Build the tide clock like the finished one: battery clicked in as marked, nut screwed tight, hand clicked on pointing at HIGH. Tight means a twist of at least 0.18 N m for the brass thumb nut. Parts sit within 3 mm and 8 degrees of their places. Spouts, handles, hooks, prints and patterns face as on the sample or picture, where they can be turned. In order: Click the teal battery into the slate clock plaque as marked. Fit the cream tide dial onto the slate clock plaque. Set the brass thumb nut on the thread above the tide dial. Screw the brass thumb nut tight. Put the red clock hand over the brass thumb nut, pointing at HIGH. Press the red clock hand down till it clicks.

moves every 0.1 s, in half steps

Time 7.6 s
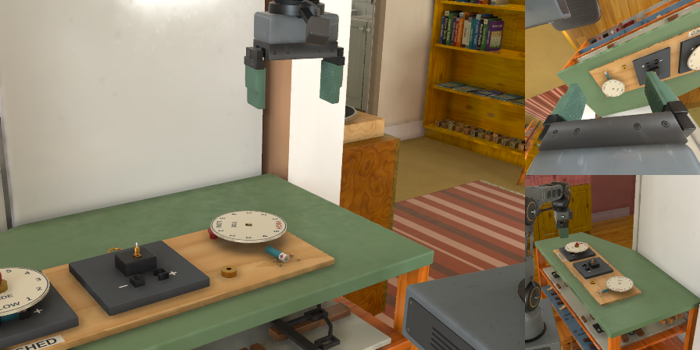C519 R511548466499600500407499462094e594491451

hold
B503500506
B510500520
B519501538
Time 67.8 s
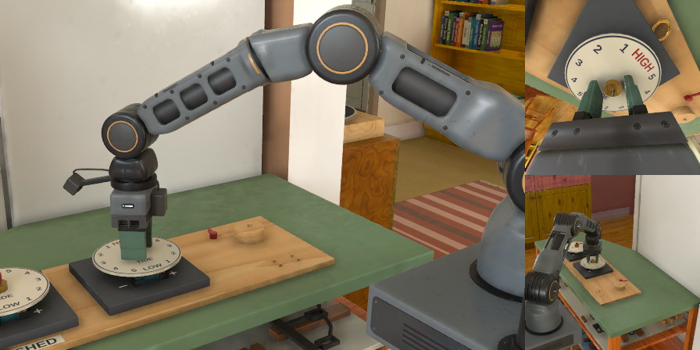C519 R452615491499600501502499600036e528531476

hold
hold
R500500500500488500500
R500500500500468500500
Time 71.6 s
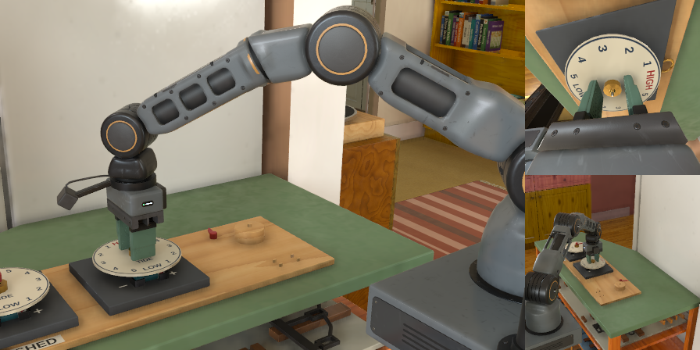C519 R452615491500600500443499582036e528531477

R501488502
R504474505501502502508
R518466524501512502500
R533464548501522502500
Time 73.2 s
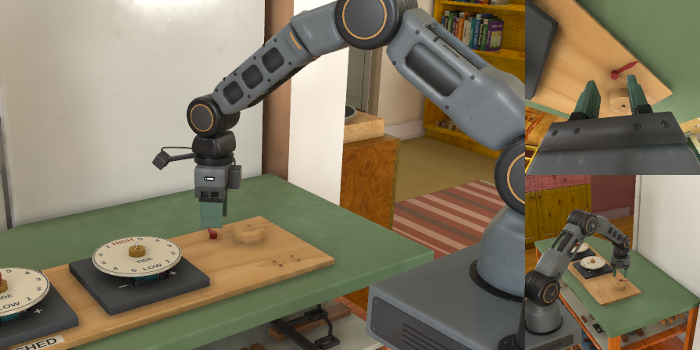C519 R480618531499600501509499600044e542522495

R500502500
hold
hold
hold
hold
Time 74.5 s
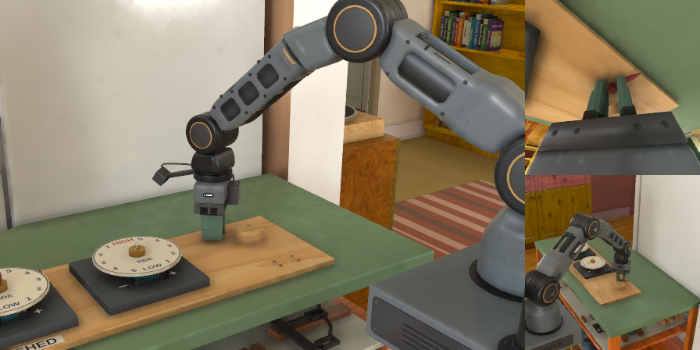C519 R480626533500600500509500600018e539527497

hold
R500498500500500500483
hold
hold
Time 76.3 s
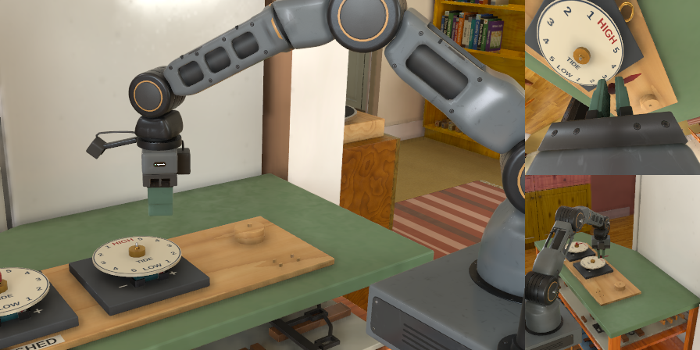C519 R459604502498600501484499599012e536521481

R454518429499484498500
R466514448497488499500
R479508469498492501500
R492506488
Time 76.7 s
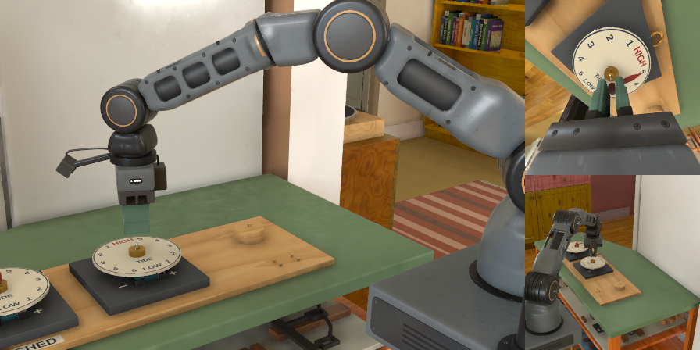C519 R452606492499600500476500597012e531527476

R499504496500500500500
R500502500
hold
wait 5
R500508500
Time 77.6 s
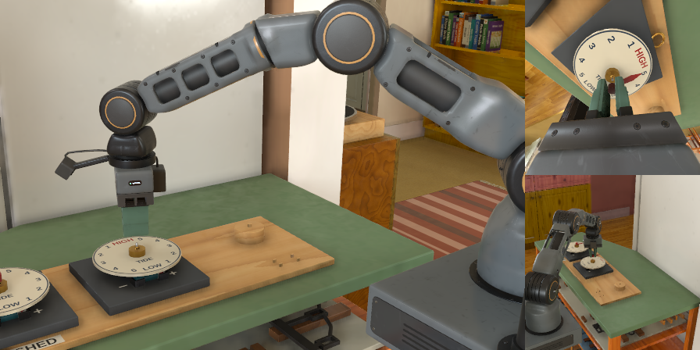C519 R452607491499600500476500597012e530528476

R500516500
R500518500
R500514500
R500514500
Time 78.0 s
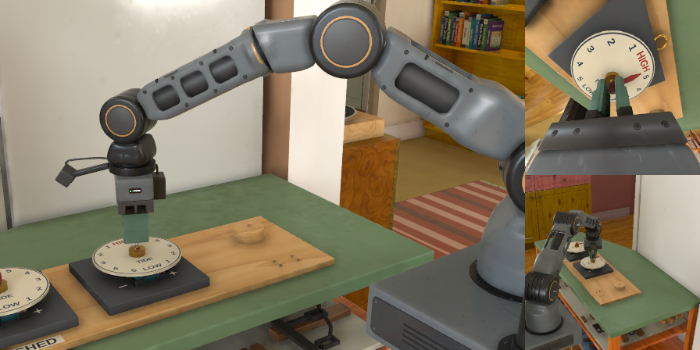C519 R452610491499600500476500597012e530529476

R501512502
R500508500
hold
hold
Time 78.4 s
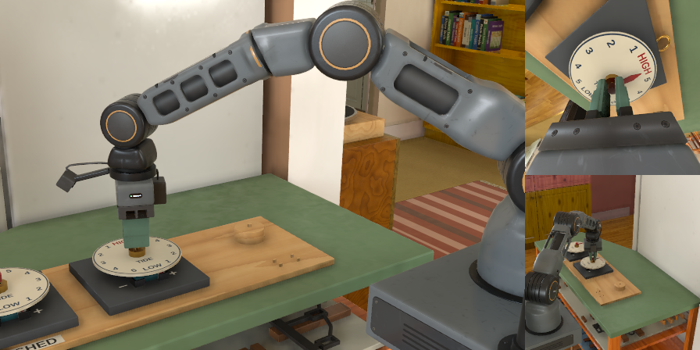C519 R452612491499600500476500597012e529530476

R500500500500500500510
R500500500500500500509
hold
hold
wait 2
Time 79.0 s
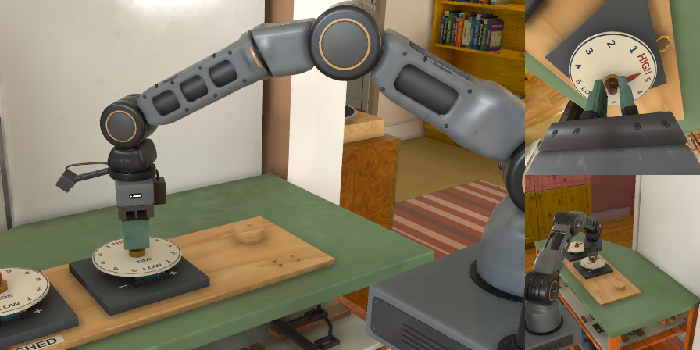C519 R452612491499600500476500597021e529530476

R501494502
R501484504
R501480508
R497490516
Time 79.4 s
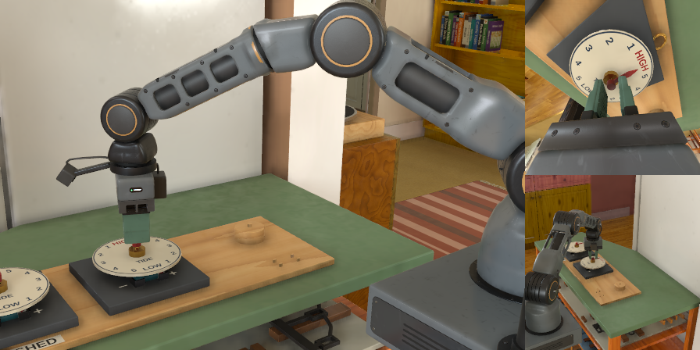C519 R452609492499600500476500597021e530529477

R497502516
R499508509
R499506503
R500504500
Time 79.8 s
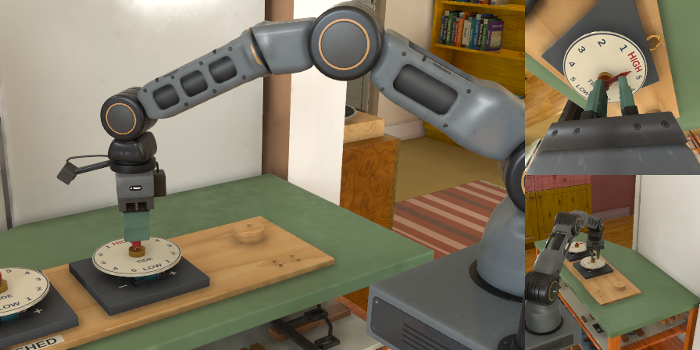C519 R452610494499600500476500597022e529530478

hold
hold
R500504500
R500510500
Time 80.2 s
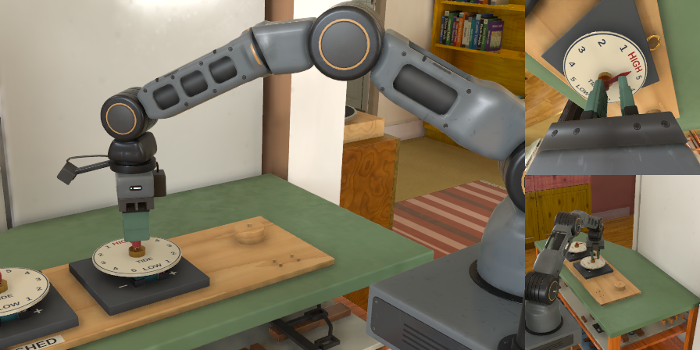C519 R452610494499600500476500597021e529530478

R500518500
R500524500
R500534500
R500540500
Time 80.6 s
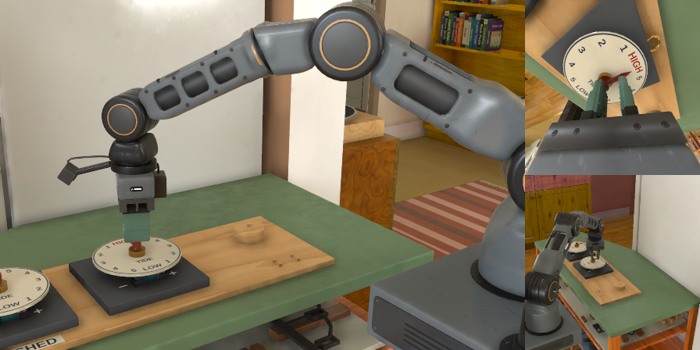C519 R452610494498600500476500597022e529530478

R500546500
R500548500
hold
R494504502500500500500
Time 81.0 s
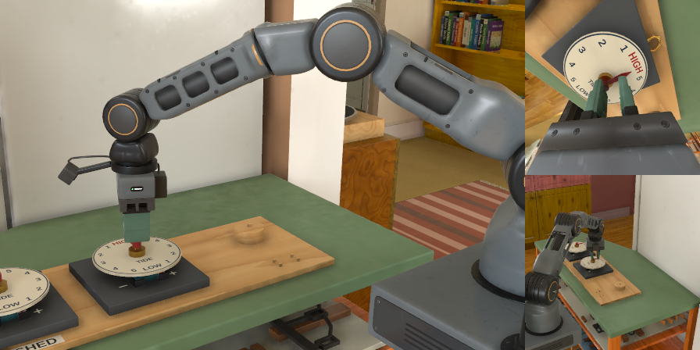C519 R452610494498600499476501597021e529531478

hold
hold
hold
hold
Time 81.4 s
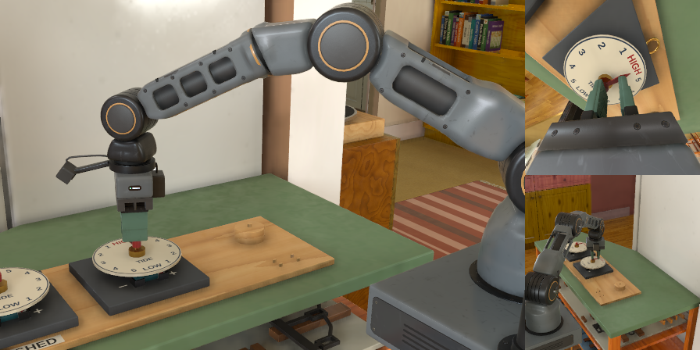C519 R451610495498600499476501597021e529530478

R502496499
R502486499502500499529
R500464500
R500446500500500500500
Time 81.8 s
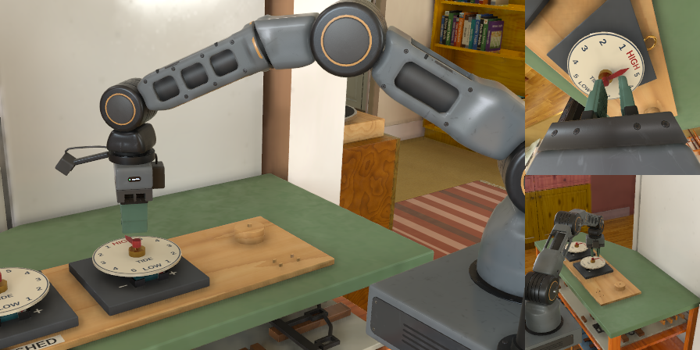C519 R451605494498600500476500597021e530529478

R500440500
R498444501
R498458501
R500474500
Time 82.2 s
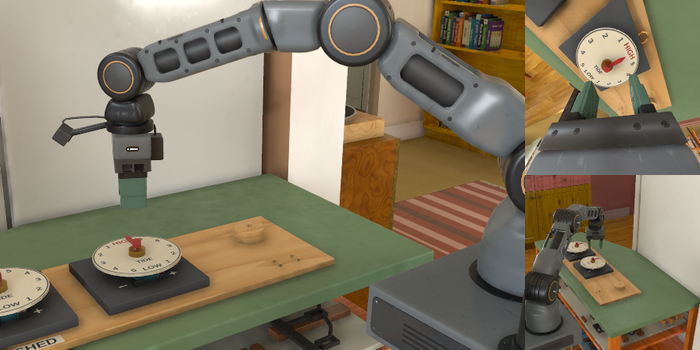C519 R451594494498600499476500597050e532525477

R500488500
hold
hold
hold
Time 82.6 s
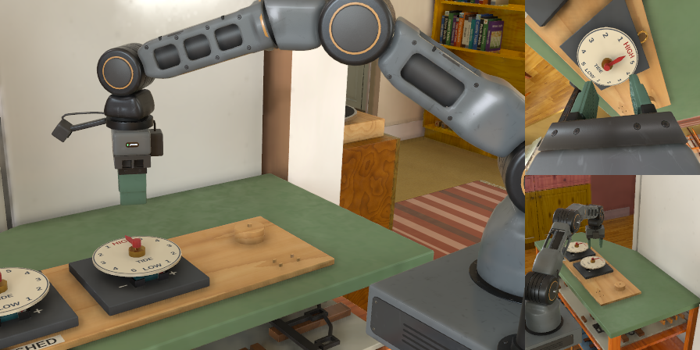C519 R451593494498600499476500597050e532525477

hold
hold
hold
hold
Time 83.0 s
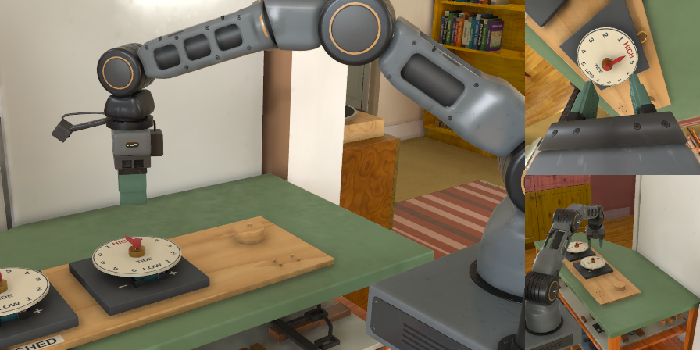C519 R451593494498600499476500597050e532525477

done
